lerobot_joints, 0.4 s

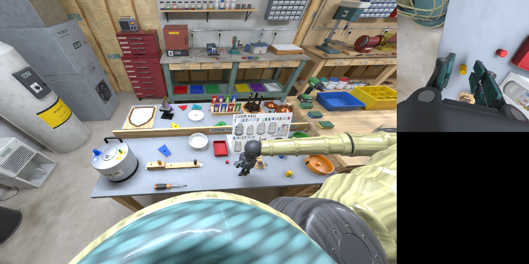R joints 108 89 34 137 -120 -65 -22, 384 -408 93, 1 0 -100, 97 -23 1, 42. Torso joints 814. Base. Head -20 48. Camera 123 -28 860, 63 -23 -74, -34 -94 0
{"j1.pos": 108.4, "j2.pos": 88.6, "j3.pos": 33.8, "j4.pos": 137.3, "j5.pos": -119.8, "j6.pos": -64.6, "j7.pos": -21.6, "grip.pos": 38, "t1.pos": 813.6, "forward.pos": 0.0, "left.pos": 0.0, "turn_left.pos": 0.0, "pan.pos": -20.0, "tilt.pos": 48.0}

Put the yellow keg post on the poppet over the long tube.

{"j1.pos": 108.7, "j2.pos": 92.1, "j3.pos": 33.7, "j4.pos": 136.5, "j5.pos": -120.1, "j6.pos": -65.6, "j7.pos": -28.2, "grip.pos": 38, "t1.pos": 813.6, "forward.pos": 0.0, "left.pos": 0.0, "turn_left.pos": 0.0, "pan.pos": -19.8, "tilt.pos": 48.0}
